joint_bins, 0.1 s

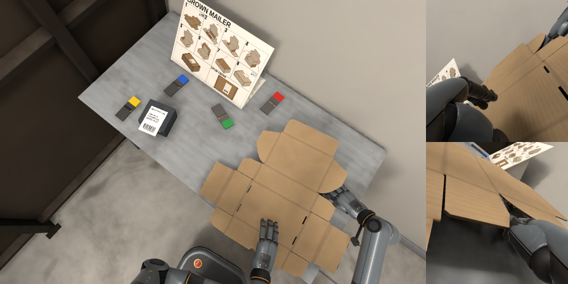R joints 36 29 -13 63 73 -64 -57, 686 -224 783, 11 17 -98, 53 82 20, 27, tips 58 103 74, 33 140 100, 6 153 101, -22 144 97. L joints 9 10 -71 109 -52 -94 79, 418 -41 853, 43 11 -90, -88 -19 -44, 96, tips 39 1 124, 30 -111 122, 6 -112 124, -18 -109 120. Torso joints 629. Base. Camera 359 163 1827, 28 14 -95, 49 -87 1

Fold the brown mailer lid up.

128 128 128 128 128 128 128 72 128 128 128 128 128 128 128 128 128 128 128 128 128 128 128 128 128 128 128 131 126 106 114 128 124 123 128 120 123 127 121 123 128 128 128 128
